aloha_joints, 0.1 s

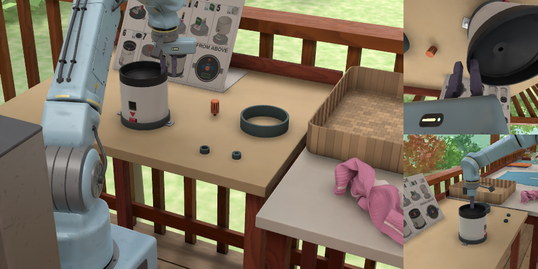R joints -19 45 -11 75 -11 72 -43, 658 136 935, 0 0 -100, -49 87 0, 15. Torso joints 478. Camera -670 -627 1572, 79 39 -47, 44 -90 0
[-0.333, 0.785, -0.198, 1.302, -0.190, 1.260, -0.744, 0.21, 0.478]

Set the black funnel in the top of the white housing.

[-0.337, 0.771, -0.200, 1.293, -0.203, 1.287, -0.748, 0.21, 0.478]
